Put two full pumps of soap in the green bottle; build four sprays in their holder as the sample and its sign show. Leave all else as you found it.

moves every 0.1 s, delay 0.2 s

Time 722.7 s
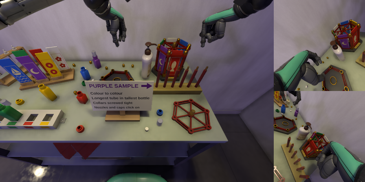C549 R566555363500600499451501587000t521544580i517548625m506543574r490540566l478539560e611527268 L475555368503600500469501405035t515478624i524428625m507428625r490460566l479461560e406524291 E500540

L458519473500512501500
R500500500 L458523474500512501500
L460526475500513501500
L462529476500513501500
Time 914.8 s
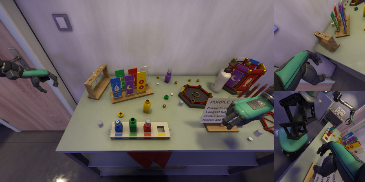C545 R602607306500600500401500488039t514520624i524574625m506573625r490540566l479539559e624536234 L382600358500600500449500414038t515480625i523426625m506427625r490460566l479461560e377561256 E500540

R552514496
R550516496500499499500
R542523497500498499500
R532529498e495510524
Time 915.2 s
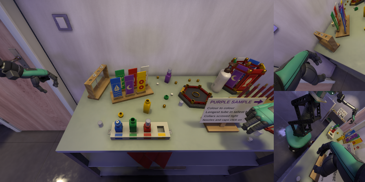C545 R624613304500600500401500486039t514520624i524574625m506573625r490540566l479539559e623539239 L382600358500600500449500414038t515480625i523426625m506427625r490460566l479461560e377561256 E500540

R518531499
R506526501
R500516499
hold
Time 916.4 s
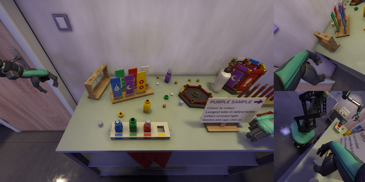C545 R636633305500600500401500483032t515523624i524570625m506570625r490540566l479539559e619548253 L382600358500600500449500414038t515480625i523426625m506427625r490460566l479461560e377561256 E500540

Rt500501500i500499500m501500500
Rt501509498i500496499m500496499r500501498l500500499
Rt500499500i500501500m500501500r500501500l500500501
Rt500504500i500498500m500497500r500500498l500500499
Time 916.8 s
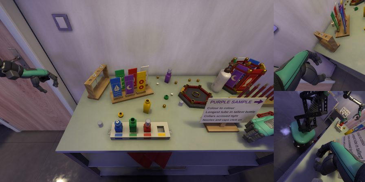C545 R636636305500600500401500483026t515526624i524567625m506567625r490540566l479539559e618549254 L382600358500600500449500414038t515480625i523426625m506427625r490460566l479461560e377561256 E500540

R500499501t499500501i500497501m500497501r500500501l500500501
hold
Rt500503500i500495500m500496500
Rt500504500i500494500m500495500
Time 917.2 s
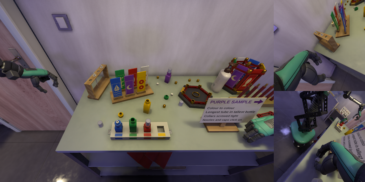C545 R636636305500600500401500483019t515530624i524564626m506564625r490540565l478539559e618549254 L382600358500600500449500414038t515480625i523426625m506427625r490460566l479461560e377561256 E500540

Ri500494500m500495500
Rt500503500i500495500m500495500
Rt500499501i500494500m500495500
Rt500502499i500498499m500499499
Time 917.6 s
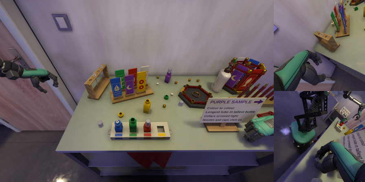C545 R636636305500600500401500483011t515532624i524558626m506559626r490541566l478539560e618549254 L382600358500600500449500414038t515480625i523426625m506427625r490460566l479461560e377561256 E500540

Rt501507498i499497498m500498498r500500499l501500498
Rt501511497m500498498r500500497
Rl501500497
Ri499496499m500496499r500500497
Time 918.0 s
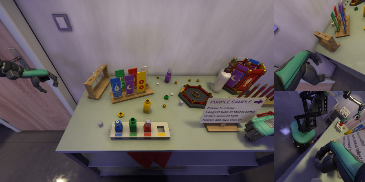C545 R636636305500600500401500483009t515532624i524556625m506557625r490541565l479539559e618549254 L382600358500600500449500414038t515480625i523426625m506427625r490460566l479461560e377561256 E500540

R500500500t500507498r500500497l501500497
hold
Rr500500497l500500498
Rr500500497l500500498
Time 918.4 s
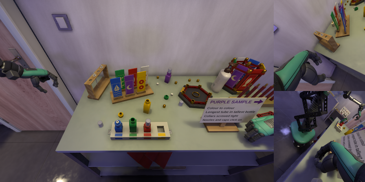C545 R636636305500600500401500483008t515534624i524556626m507557625r490540562l479539556e618549254 L382600358500600500449500414038t515480625i523426625m506427625r490460566l479461560e377561256 E500540

R500498500
R500487500t500508498r500501497l500501498
R499475500
R492466500
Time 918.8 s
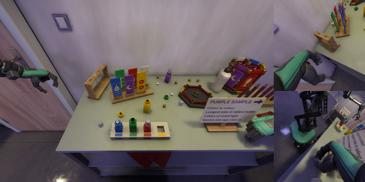C545 R636635305500600500401500483008t515533624i524556625m507557625r490540559l479539553e618549254 L382600358500600500449500414038t515480625i523426625m506427625r490460566l479461560e377561256 E500540

R481463501r500501499l500501499
R467470502500501500500
R456479503
R450484503r499501499l500501499
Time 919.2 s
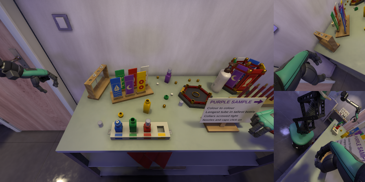C545 R628620306501600500401501484008t515533624i524556625m507557625r490542557l478541552e623541243 L382600358500600500449500414038t515480625i523426625m506427625r490460566l479461560e377561256 E500540

R449485503500502501500
R449486503500503501500
R449486503500503501500
R449487503500504501500
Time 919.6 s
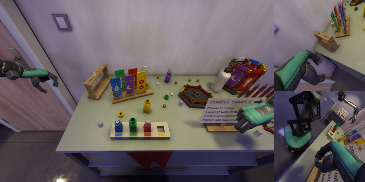C545 R606613307501600500401501486008t515533624i524556625m507557625r490542556l478542551e624538237 L382600358500600500449500414038t515480625i523426625m506427625r490460566l479461560e377561256 E500540

R449488504500506501500
R448489504500508501500
R448490503500509501500
R448491503500511500500
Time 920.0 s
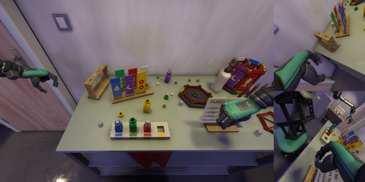C545 R584608308501600500400501494008t515533624i524556625m507557625r490542556l478542551e624537236 L382600358500600500449500414038t515480625i523426625m506427625r490460566l479461560e377561256 E500540

R448492503500512500500
R448492503501512501500
R447493503501513501500
R447493504500513501500e497502520
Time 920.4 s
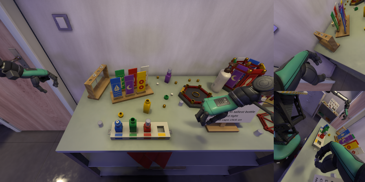C545 R562605309501600500401501511008t515533624i524556625m507557625r490542556l478542551e624538239 L382600358500600500449500414038t515480625i523426625m506427625r490460566l479461560e377561256 E500540

R447492504500513501500e495500524
R448492504501514500500
R447494502500515500500
R447495503500516501500
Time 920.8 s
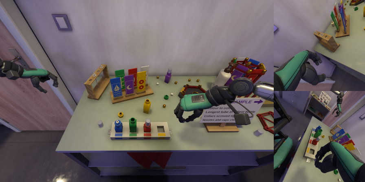C545 R539602311501600500405501530008t515533624i524556625m507557625r490542556l478542551e621539249 L382600358500600500449500414038t515480625i523426625m506427625r490460566l479461560e377561256 E500540

R447495503501517501500
R449496503501518501500e478505541
R451498503500519500500e474506543
R455499503500519500500e468508542
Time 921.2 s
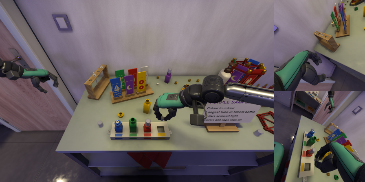C545 R517600312500600500414500552008t515533624i524556625m507557625r490542556l478542551e614542265 L382600358500600500449500414038t515480625i523426625m506427625r490460566l479461560e377561256 E500540

R457499503500519501500e466510538
R460499502501519501500e463511535
R461500501501519501500e459511533
R462501501500519500500
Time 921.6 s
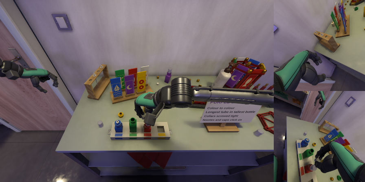C545 R498599313500600500431501573008t515533624i524556625m507557625r490542556l478542551e600545282 L382600358500600500449500414038t515480625i523426625m506427625r490460566l479461560e377560256 E500540

R462501502500519500500
R462501502500518500500
R465501501501517500500
R475507500501512500500
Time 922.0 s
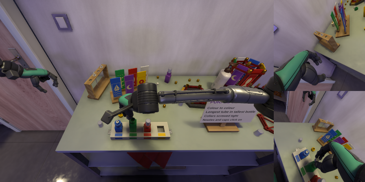C545 R482600314500600499454501589008t515533624i524556625m507557625r490542556l478542551e580550294 L382599358500600500449500414038t515480625i523426625m506427625r490460566l479461560e377560256 E500540

R486513500500507500500
R495510500e491504501
R499504500t501508497i500497499m499496498r500501500e498499501
R500500500
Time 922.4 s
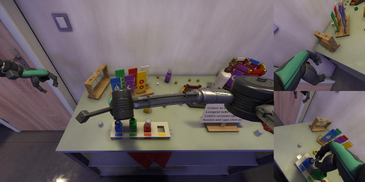C545 R475604315501600499465501594008t515533624i524556625m507557625r490542556l478542551e569553297 L382600358500600500449500414038t515480625i523426625m506427625r490460566l479461560e377560256 E500540

hold
hold
hold
R500501500501501500500
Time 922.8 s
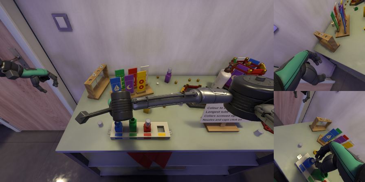C545 R475604315500600500465501594007t516534624i524556625m506557625r490543556l478542551e569552297 L382599358500600500449500414038t515480625i523426625m506427625r490460566l479461560e377560256 E500540

R498502500
R497504499502500500500
R498504500
R499504500
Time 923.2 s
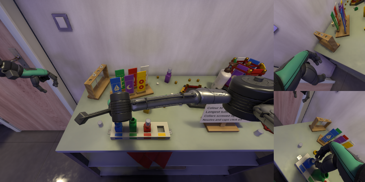C545 R474605315500600501466499594007t516534624i524556625m506557625r490543556l478542551e568553298 L382599358500600500449500414038t515480625i523426625m506427625r490460566l479461560e377560256 E500540

R500503500
R500503499
R500503499
R500503500
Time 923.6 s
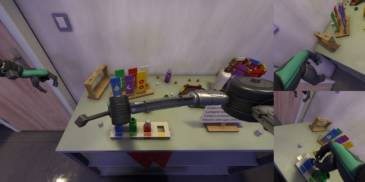C545 R474606315500600502466498594007t516534624i524556625m506557625r490543556l478542551e568554297 L382599358500600500449500414038t515480625i523426625m506427625r490460566l479461560e377560256 E500540

R500499500
hold
hold
hold
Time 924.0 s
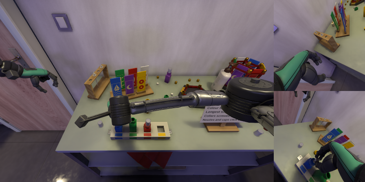C545 R473606315500600502466498594007t516534623i524556625m506557625r490543556l478542551e568554297 L382599358500600500449500414038t515480625i523426625m506427625r490460566l479461560e377560256 E500540

hold
hold
Rt499507498
hold
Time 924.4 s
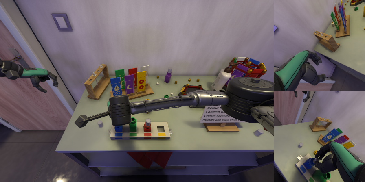C545 R473606315500600502466498594007t516534623i524556625m506557625r490543556l478542551e568554297 L382599358500600500449500414038t515480625i523426625m506427625r490460566l479461560e377560256 E500540

hold
Rt500504499i499498499m500498499
Rt501500500i500501500m500499500
Rt500499500m500501500
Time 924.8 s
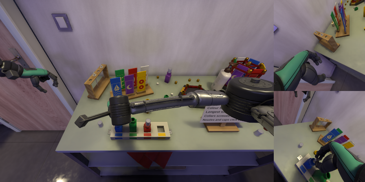C545 R473606315500600502466498594008t515534624i524556625m506557625r490543556l478542551e568554297 L382599358500600500449500414038t515480625i523426625m506427625r490460566l479461560e377560256 E500540

Rt500499500i500502500m500502500
Rt500498500i500502500m500503500
Rt500497500i500503500m500503500
Rt500495500i500508500m500506500r500498504l500499503
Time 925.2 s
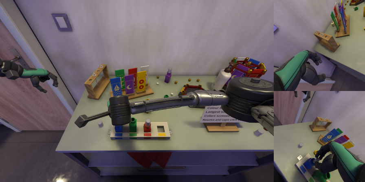C545 R473606315500600502466498594011t516532624i524558625m506559625r490543556l478542551e568554297 L382599358500600500449500414038t515480625i523426625m506427625r490460566l479461560e377560256 E500540

Rt500497500i500507500r500499503
Rt500499500r500498507l501498506
Rl501499504
R500497500r500500504l500500503
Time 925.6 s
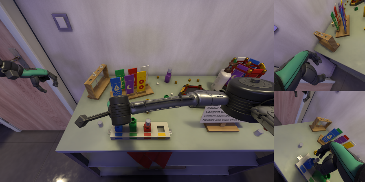C545 R473606315500600502466498594022t515528624i524565625m506565625r490541560l478540554e568554297 L382599358500600500449500414038t515480625i523426625m506427625r490460566l479461560e377560256 E500540

R500492500r500500502l500500502
R500488500r500500502
R501487499
R501490500r500500502l501500501
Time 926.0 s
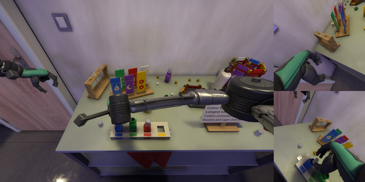C545 R473603315500600502466498594022t516528624i524566625m506565625r490541564l478540558e568553298 L382599358500600500449500414038t515480625i523426625m506427625r490460566l479461560e377560256 E500540

Rr500499501
R500499500
Rl500499501
hold
Rt504502501i500504501m501501500
Rt527514497i501523501m501513504r500500505l500500501
Rt546532485i503554491m501546503r498510535l500499513
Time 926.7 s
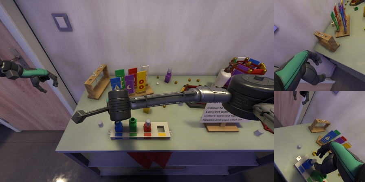C545 R474601315500600502466498594022t516528624i524566625m506565625r490540566l478539559e568552298 L382599358500600500449500414038t515480625i523426625m506427625r490460566l479461560e377560256 E500540

Rt546549469i502565477m499565493r494552554l492522540
Rt522557457i501550475m498569476r493596531l482565537
Rt498548461i500525481m497542477r494590502l482579514
Rt487529477r498557478l486559490
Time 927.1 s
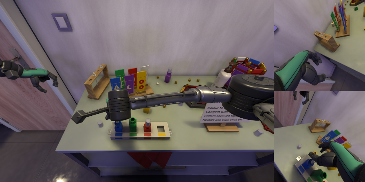C545 R474601315500600502466498594042t567565605i527625614m506619626r486565615l477546588e568552298 L382599358500600500449500414038t515480625i523426625m506427625r490460566l479461560e377560256 E500540

Rt492510493i500505494m499509491l497524486
Rt493503500r500508492l500508493
R498503502503500501500i500503497l501505495
R494508507507500503500
